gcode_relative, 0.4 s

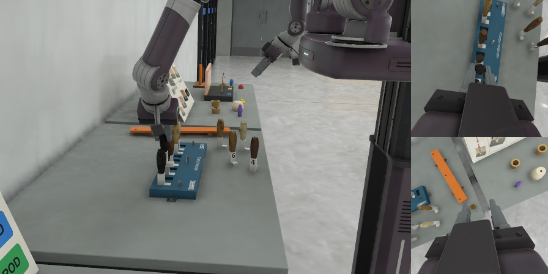R 249 -481 235, 60 -15 -79, -25 -97 0, 46. L 511 132 149, -2 -60 -80, -100 1 2, 22. Base. Camera 327 1191 474, 7 -95 -29, -100 -8 3

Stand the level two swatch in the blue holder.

T2 G91 G1 X0.1 Y0.3 Z-33.5 A0.0 B0.0 C0.0 S12.1
